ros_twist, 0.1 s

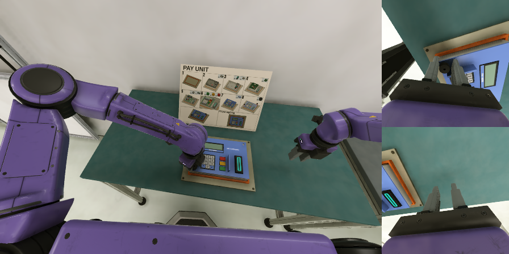R 380 -400 116, 0 0 -100, -10 -100 0, 30. L 348 10 65, 0 0 -100, 83 -55 0, 32. Base. Camera 124 4 634, 59 3 -81, 5 -100 0

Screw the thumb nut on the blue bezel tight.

right_twist: {linear: {x: 0.000, y: 0.000, z: 0.000}, angular: {x: 0.00, y: 0.00, z: 0.00}}
right_gripper: {position: 0.030}
left_twist: {linear: {x: -0.022, y: 0.008, z: 0.000}, angular: {x: 0.01, y: 0.00, z: 2.10}}
left_gripper: {position: 0.037}
cmd_vel: {linear: {x: 0.000, y: 0.000}, angular: {z: 0.00}}
